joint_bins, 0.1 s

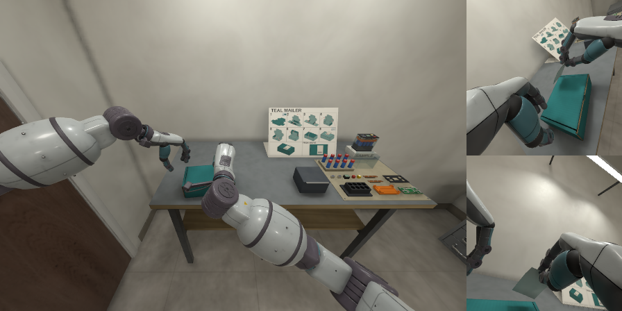R joints 68 19 -55 118 -37 -79 76, 772 44 187, 81 8 -58, 58 -26 77, 0, tips 22 51 152, 31 65 154, 5 68 155. L joints 101 60 -67 107 77 -59 10, 763 233 162, 4 -3 -100, -80 60 -5, 50, tips 21 -23 154, 30 -94 155, 6 -93 154. Torso joints 390. Base. Head 0 34. Camera 239 0 559, 82 0 -57, 0 -100 0

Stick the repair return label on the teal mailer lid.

128 122 126 119 123 130 135 0 128 128 128 128 128 128 128 128 128 128 128 128 128 128 128 128 108 128 128 128 128 128 128 128 128 128 128 128 128 128 128 128
